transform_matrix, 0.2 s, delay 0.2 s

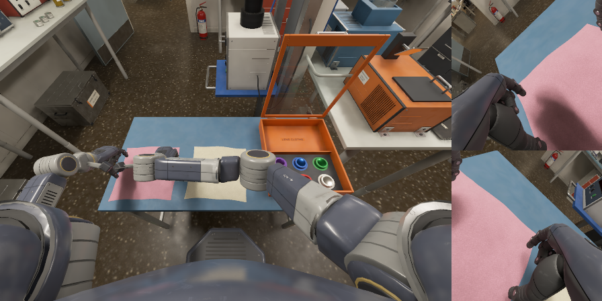R 413 244 49, 0 0 -100, 100 9 0, 49, tips 15 4 125, 15 91 126, 6 44 74, -10 40 66, -21 39 59. L 415 439 49, 0 0 -100, -100 9 0, 56, tips 15 2 125, 15 -95 126, 6 -43 74, -10 -40 66, -22 -39 60. Base. Head 0 58. Camera 102 3 665, 53 0 -85, 0 -100 0
right matrix: -0.087 0.996 -0.002 0.413 0.996 0.087 0.000 0.244 0.000 -0.002 -1.000 0.049; gripper: 0.049; thumb: 0.015 0.004 0.125; index: 0.015 0.091 0.126; middle: 0.006 0.044 0.074; ring: -0.010 0.040 0.066; little: -0.021 0.039 0.059
left matrix: -0.095 -0.996 -0.004 0.415 -0.996 0.095 -0.001 0.439 0.002 0.004 -1.000 0.049; gripper: 0.056; thumb: 0.015 0.002 0.125; index: 0.015 -0.095 0.126; middle: 0.006 -0.043 0.074; ring: -0.010 -0.040 0.066; little: -0.022 -0.039 0.060
base: 0.000 0.000 0.000
head: 0.001 1.011

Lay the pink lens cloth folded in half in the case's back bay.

right matrix: -0.087 0.996 -0.002 0.413 0.996 0.087 -0.002 0.245 -0.002 -0.002 -1.000 0.033; gripper: 0.027; thumb: 0.015 0.023 0.123; index: 0.015 0.076 0.125; middle: 0.006 0.044 0.071; ring: -0.010 0.040 0.064; little: -0.021 0.039 0.057
left matrix: -0.087 -0.996 -0.006 0.413 -0.996 0.087 -0.001 0.440 0.002 0.005 -1.000 0.033; gripper: 0.042; thumb: 0.015 -0.009 0.125; index: 0.015 -0.085 0.125; middle: 0.006 -0.044 0.074; little: -0.021 -0.039 0.060
